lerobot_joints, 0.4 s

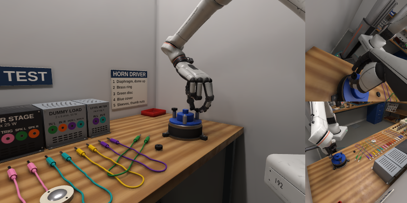R joints 60 34 82 -50 125 128, 261 -451 916, -2 -1 -100, -63 77 0, 32, tips 22 40 177, 34 93 178, 9 94 178, -14 57 93, -30 56 84. Torso joints 465. Base. Camera 422 260 1038, 4 -99 -14, -100 -4 0
{"j1.pos": 60.4, "j2.pos": 34.5, "j3.pos": 81.9, "j4.pos": -50.5, "j5.pos": 124.7, "j6.pos": 127.9, "grip.pos": 24, "thumb_x.pos": 21.7, "thumb_y.pos": 39.7, "thumb_z.pos": 177.2, "index_x.pos": 34.1, "index_y.pos": 92.9, "index_z.pos": 178.1, "middle_x.pos": 9.2, "middle_y.pos": 93.6, "middle_z.pos": 178.2, "ring_x.pos": -13.9, "ring_y.pos": 57.2, "ring_z.pos": 93.3, "little_x.pos": -30.5, "little_y.pos": 55.6, "little_z.pos": 84.3, "t1.pos": 464.9, "forward.pos": 0.0, "left.pos": 0.0, "turn_left.pos": 0.0}

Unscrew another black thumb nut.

{"j1.pos": 71.1, "j2.pos": 34.6, "j3.pos": 81.7, "j4.pos": -24.2, "j5.pos": 119.8, "j6.pos": 164.6, "grip.pos": 23, "thumb_x.pos": 21.6, "thumb_y.pos": 39.8, "thumb_z.pos": 177.2, "index_x.pos": 34.0, "index_y.pos": 92.9, "index_z.pos": 178.1, "middle_x.pos": 9.2, "middle_y.pos": 93.6, "middle_z.pos": 178.2, "ring_x.pos": -13.9, "ring_y.pos": 57.2, "ring_z.pos": 93.1, "little_x.pos": -29.8, "little_y.pos": 55.8, "little_z.pos": 84.1, "t1.pos": 464.9, "forward.pos": 0.0, "left.pos": 0.1, "turn_left.pos": 0.0}
